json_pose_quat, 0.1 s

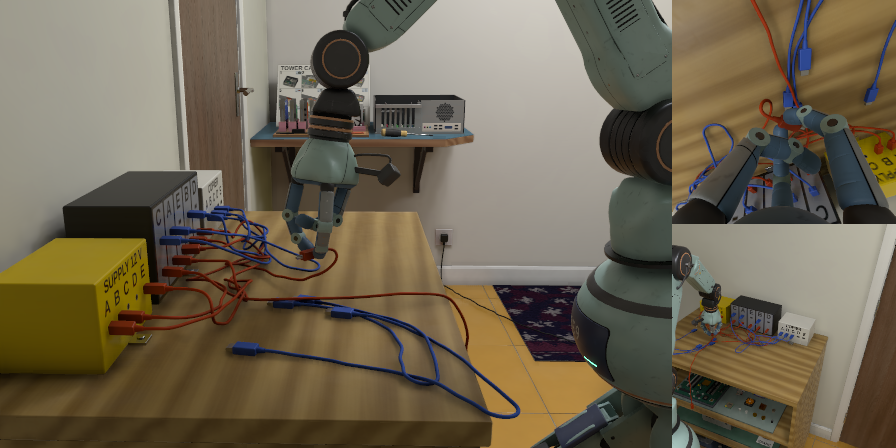R 452 101 896, 13 11 -99, 77 62 17, 18, tips 0 29 101, 11 1 143, -12 2 144. Base. Camera 405 944 1160, 2 -96 -26, -100 -2 -1
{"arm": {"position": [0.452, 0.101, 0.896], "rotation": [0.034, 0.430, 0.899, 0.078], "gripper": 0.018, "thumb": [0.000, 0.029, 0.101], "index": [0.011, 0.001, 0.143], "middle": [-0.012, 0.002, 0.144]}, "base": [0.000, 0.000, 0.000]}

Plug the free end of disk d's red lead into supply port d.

{"arm": {"position": [0.459, 0.110, 0.893], "rotation": [0.019, 0.289, 0.953, 0.085], "gripper": 0.004, "thumb": [0.000, 0.028, 0.101], "index": [-0.008, 0.000, 0.133], "middle": [0.008, 0.000, 0.133]}}
